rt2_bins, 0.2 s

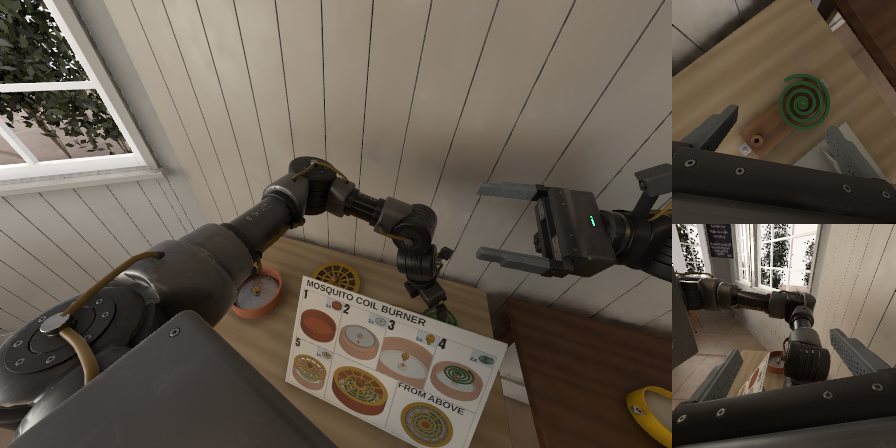R 463 9 488, -23 97 -7, 92 24 30, 110. L 555 34 137, 32 -25 -91, -60 -80 0, 110. Camera 121 48 694, 64 43 -64, 56 -83 0

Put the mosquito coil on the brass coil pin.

0 128 128 128 128 128 128 0 124 108 108 130 129 112 1
